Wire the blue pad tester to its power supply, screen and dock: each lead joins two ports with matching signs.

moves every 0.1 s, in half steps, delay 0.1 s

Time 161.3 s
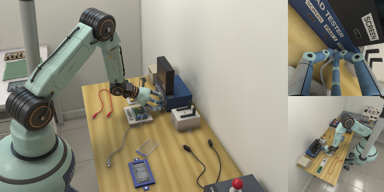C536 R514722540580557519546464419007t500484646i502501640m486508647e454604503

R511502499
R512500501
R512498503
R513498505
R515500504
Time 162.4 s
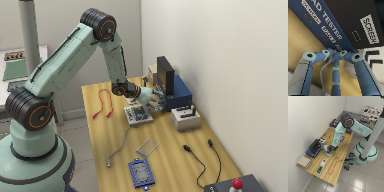C536 R515722541579558519546464419006t500484646i502501639m486508646e455604502

Rt500508497m511490494
Rt500503499m503496498
Rt500499500i501501500m499500500
Rt500497500i503502501m497501500
Rt500495500i505503501m496502500
hold
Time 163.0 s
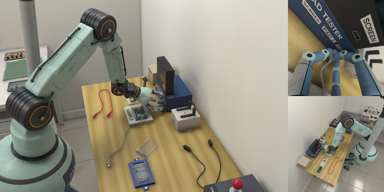C536 R515722541580557519546464419011t500482646i503502639m484510647e455604503

R500500500i504502501m497501500
Ri508504504
Rt500499500i509505505
Ri509505505
R500500500i509505504
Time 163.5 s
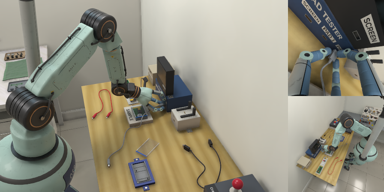C536 R515723541580557519546464419021t500478646i511506643m481511647e455604503

R496498500i509505504
R490494498i509505504
R483478497i508505503
R478462495
R475456494i500501500
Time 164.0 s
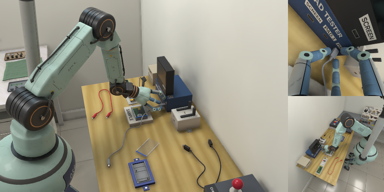C536 R512719540580557519546464419029t500478646i521512647m481511647e452600501

R478460495i498499499
R488476497
R495492498
hold
hold
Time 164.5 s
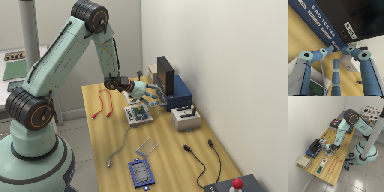C536 R508712539580557519546464419029t500478646i520512647m481511647e449594499

R486492489500504500500t500505500i496497500m505497500
R471482476499512503500
R457484454498528505500t500505500i496498500
R446490437496542506500t500502499i497499499m503498498
R441494426497550508500t500505498i493496497m508496497
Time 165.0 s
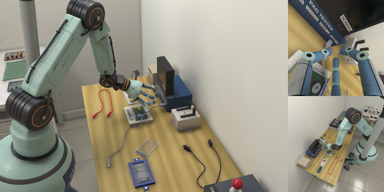C536 R501710531580559507535464413019t500483646i516509647m485508647e443590499

R442496423497552508500t500500501i499499500m500501500
R442496423495554509500t500499501m498501501
R443496425496554511500
R445498424496554511500
R444500422495554509500
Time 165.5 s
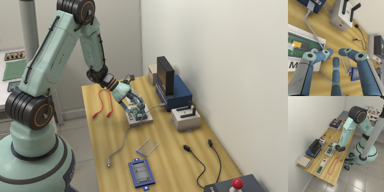C536 R486708510570565470494463407016t500483647i514508646m486508646e437586498

R444502422495554509500
R444502422496554511500
R446506422496554511500
R448512423495554509500
R448518423495554509500
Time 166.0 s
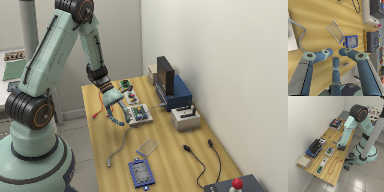C536 R470709488542568440455458421017t500483647i514508646m486508646e439585496

R449524424496552511500
R450532426496550511500
R454538431497548508500
R464538446496538506500
R477532464498524505500
